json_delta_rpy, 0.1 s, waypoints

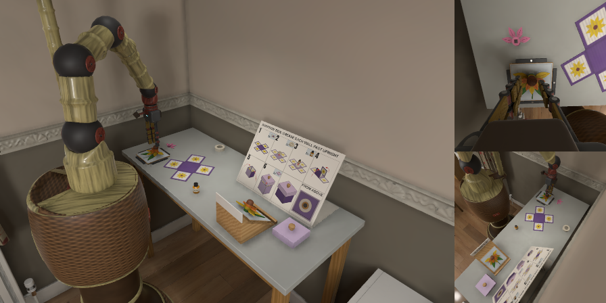R 265 495 80, -1 -1 -100, 43 -90 1, 40. Base. Camera 233 -1002 813, 24 84 -48, 96 -27 1

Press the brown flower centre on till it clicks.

{"arm": {"position": {"x": 1.8, "y": -3.1, "z": -13.0}, "rotation": {"roll": 0.0, "pitch": -0.3, "yaw": 0.1}}, "base": {"forward": 0.0, "left": 0.6, "turn_left": 0.0}}
